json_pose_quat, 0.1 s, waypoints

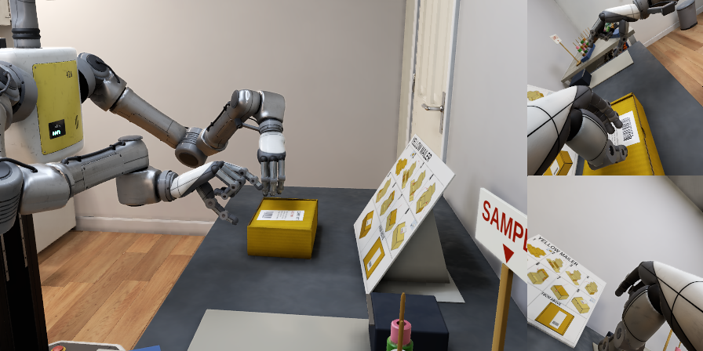R 631 -235 945, 82 -4 -57, 57 -2 82, 50, tips 11 5 134, 16 96 136, 7 47 80, -11 44 71. L 647 45 891, 1 -4 -100, -21 98 -5, 27, tips 15 -29 134, 25 -72 135, 7 -72 136, -11 -72 131. Base. Camera 796 -1256 1275, -12 96 -26, 99 12 -1
{"right": {"position": [0.631, -0.235, 0.945], "rotation": [0.335, 0.640, 0.613, 0.319], "gripper": 0.050, "thumb": [0.011, 0.005, 0.134], "index": [0.016, 0.096, 0.136], "middle": [0.007, 0.047, 0.080], "ring": [-0.011, 0.044, 0.071]}, "left": {"position": [0.647, 0.045, 0.891], "rotation": [0.004, -0.108, 0.994, -0.023], "gripper": 0.027, "thumb": [0.015, -0.029, 0.134], "index": [0.025, -0.072, 0.135], "middle": [0.007, -0.072, 0.136], "ring": [-0.011, -0.072, 0.131]}, "base": [0.000, 0.000, 0.000]}

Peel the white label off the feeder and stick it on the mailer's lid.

{"right": {"middle": [0.007, 0.046, 0.079], "ring": [-0.011, 0.043, 0.071]}, "left": {"position": [0.650, 0.073, 0.900], "rotation": [0.004, -0.106, 0.993, -0.045], "gripper": 0.026, "index": [0.025, -0.071, 0.135], "ring": [-0.011, -0.071, 0.131]}}
